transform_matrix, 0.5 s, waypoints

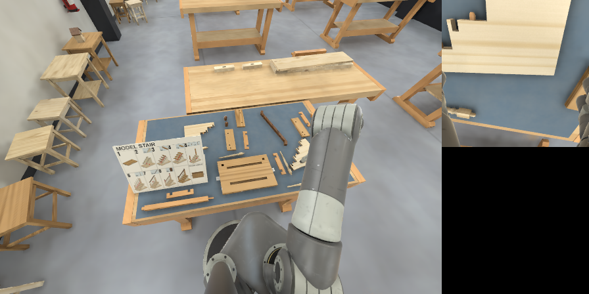R 709 26 69, 1 -1 -100, 87 -49 1, 152, tips 0 -101 171, 30 98 173, 0 99 173, -30 99 173. Base. Camera -5 199 870, 42 33 -84, 62 -78 0
matrix: 0.495 0.869 0.011 0.709 0.869 -0.495 -0.009 0.026 -0.003 0.015 -1.000 0.069; gripper: 0.152; thumb: 0.000 -0.101 0.171; index: 0.030 0.098 0.173; middle: 0.000 0.099 0.173; ring: -0.030 0.099 0.173
base: 0.000 0.000 0.000

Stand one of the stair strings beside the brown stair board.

matrix: 0.487 0.873 0.011 0.724 0.873 -0.487 -0.009 0.072 -0.003 0.015 -1.000 0.067; thumb: 0.000 -0.102 0.170
